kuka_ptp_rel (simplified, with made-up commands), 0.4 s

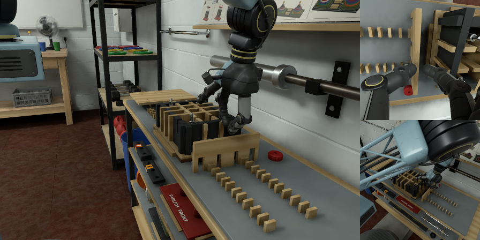R joints 66 53 49 111 -44 41 -77, 616 -263 145, 2 20 -98, 11 97 20, 10, tips 0 -18 175, 30 125 157, 0 15 177, -30 124 158. Torso joints 584. Camera 179 -799 389, 44 83 -33, 88 -47 1

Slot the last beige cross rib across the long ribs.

PTP_REL {A1 0.05, A2 0.25, A3 -0.22, A4 -0.13, A5 -0.12, A6 -0.10, A7 -0.19}
GRIP(17.3)
